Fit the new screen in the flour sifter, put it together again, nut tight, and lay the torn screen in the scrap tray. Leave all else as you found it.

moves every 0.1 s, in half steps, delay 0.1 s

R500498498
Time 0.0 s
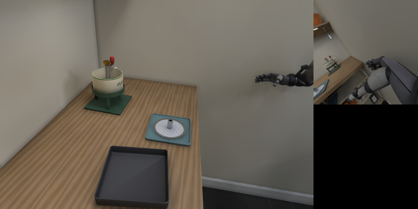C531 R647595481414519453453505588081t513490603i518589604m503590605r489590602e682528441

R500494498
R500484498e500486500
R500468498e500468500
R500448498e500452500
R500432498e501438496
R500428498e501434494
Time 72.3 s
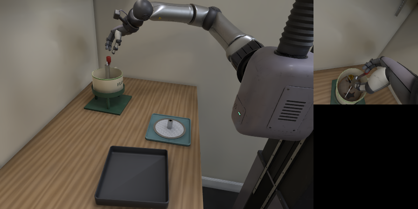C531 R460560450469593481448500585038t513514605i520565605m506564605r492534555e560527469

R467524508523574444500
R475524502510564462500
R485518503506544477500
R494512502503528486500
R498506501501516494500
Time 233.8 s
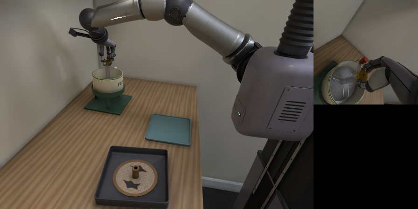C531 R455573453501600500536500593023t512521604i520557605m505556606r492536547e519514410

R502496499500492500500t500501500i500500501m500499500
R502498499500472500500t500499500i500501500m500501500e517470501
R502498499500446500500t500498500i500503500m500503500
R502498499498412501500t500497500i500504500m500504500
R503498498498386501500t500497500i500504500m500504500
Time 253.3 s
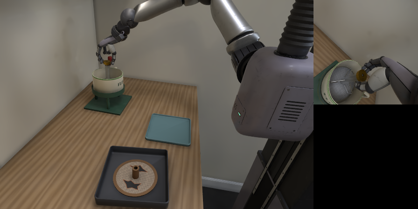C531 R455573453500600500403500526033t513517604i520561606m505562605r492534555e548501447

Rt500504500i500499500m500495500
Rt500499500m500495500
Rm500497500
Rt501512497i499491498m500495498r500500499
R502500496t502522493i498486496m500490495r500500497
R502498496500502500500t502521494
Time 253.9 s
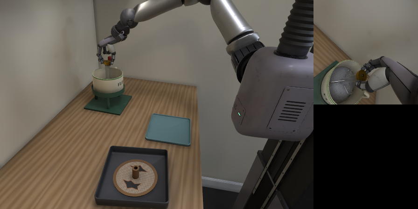C531 R455573453500600500403500526025t513520604i520558606m505556606r492534555e548502447

R502498496500510500500t502522493i498487496m499490496
R502498496500522500500t503523493r500500498
R502498496500538500500t503523492i498487496m499489496r500500498
R502498496500552500500t504524492i497486496r500500498
R502498496500564500500t504524491m500488495r500500498
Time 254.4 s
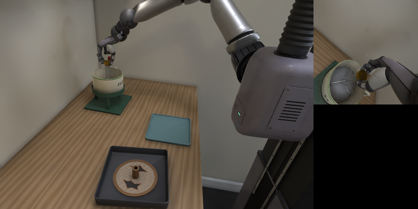C531 R455573453500600500406500534022t512522604i521556605m505556605r492534551e546499443

R501498497500572500500t504526490i497485495r500500498
R502498499500576500500t505529488i497483494m500486494r500501498
R502498499500578500500t505530487i497482493m500485493
R502498499502580499500r500501499e456510426
R501500497502578499500r500501499
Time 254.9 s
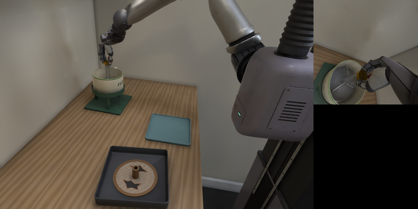C531 R455573453500600499430501572021t512522604i520556605m505556605r492535548e538495426

R502500496502570499500i498482494
R502498496501556502500
R503498498501538502500
Rt511531487i496484494
hold
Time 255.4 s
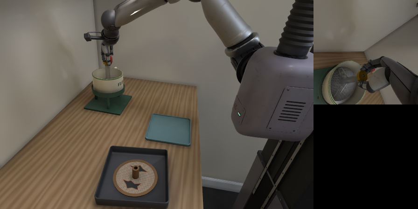C531 R455574453500600500467500594020t506522603i522554605m506556605r492536547e531498416

Rt513531487
hold
Rt514531486
R503498498499502498500
R503498498500512500500
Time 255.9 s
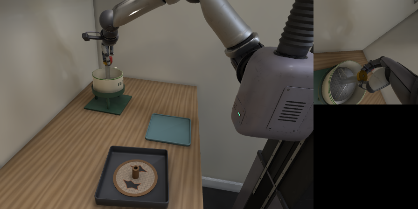C531 R455574453500600500470500595021t507522604i520555605m506556605r492536547e531499416

R503498498500522500500
R503498498500534500500
R502498496500540500500t514531486i498483494
R502498496500540500500
R502498496500534500500
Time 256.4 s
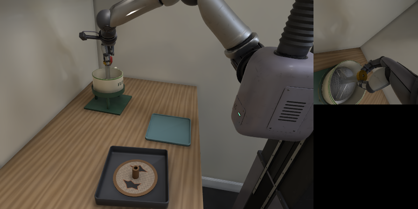C531 R455574453500600500483500599021t509522604i520555605m506556605r492536547e529501414

hold
hold
R498498497500506500500t514531486i495482493m499486494
hold
hold
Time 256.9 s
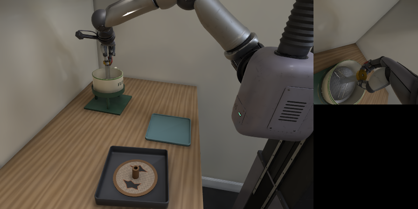C531 R456574453500600500498500600020t509523604i522555605m505555604r492536547e526504413

Rt515531486m500488495
R501498497500500500500
hold
hold
hold
hold
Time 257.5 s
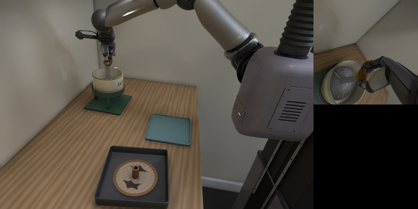C531 R456574453500600499497501600021t509522604i520556606m504554604r492536547e526504413

Rt512523492i499486496m500492497
Rt504507499i500496499m500497499
Rt500499500i500501500m500501500
Rt500498500i499502500m500502500
Rt501497500i499504500m500503500
Rt502495500i499504500m500504500
Rt503493500i500506500m500508500r500499504
Rt503496500i500503499m501506500r500498505
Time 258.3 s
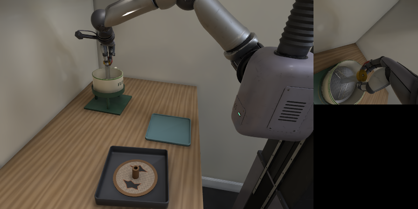C531 R455574453500600499498501600030t509517604i519561606m504559605r492536547e526504413

Ri500502500r500498506
Rt501500501r500499504
R502494499r500500503
R501480497
R501460497t501501500
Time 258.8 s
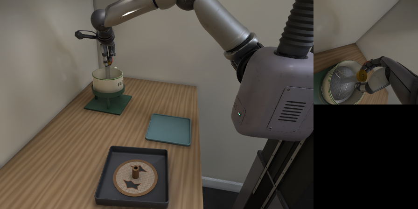C531 R455574453500600499498501600037t512514604i519564606m505564605r492534554e526504413

R501440494r500500501
R504426488500498500500
R505428471500494500500
R506438448500488500500
R507458423500484500500
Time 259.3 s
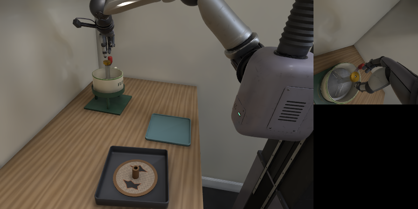C531 R455562451500600499497501600036t513515605i519564606m505564605r492534556e529501412

R510474400500478500500
R510488378500474500500e532468447
R512492365500470500500e533470445
R510496364500470500500e531476446
R511496375500474500500e526482449
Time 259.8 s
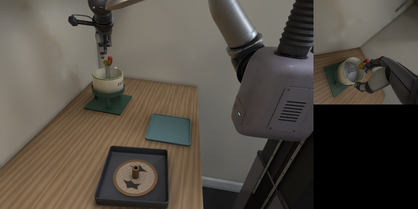C531 R457558431500600499481501598036t513515605i519564606m505564605r492534556e534494404

R509496401500478500500
R506498426500484500500
R505498456
hold
hold
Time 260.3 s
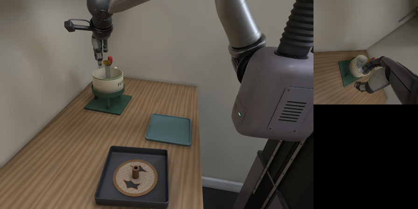C531 R458558415500600500469500595036t513515605i519564606m505564605r492534556e538492396

hold
hold
hold
hold
hold
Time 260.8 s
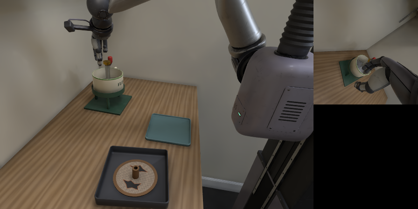C531 R458558414500600500469500595036t513515605i519564606m505564605r492534556e539492395

hold
hold
hold
hold
hold
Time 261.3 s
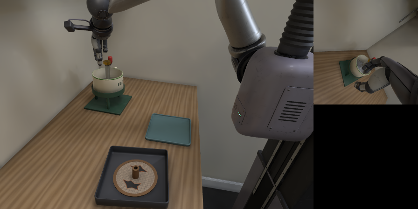C531 R458558414500600500469500595036t513515605i519564606m505564605r492534556e539492396

done
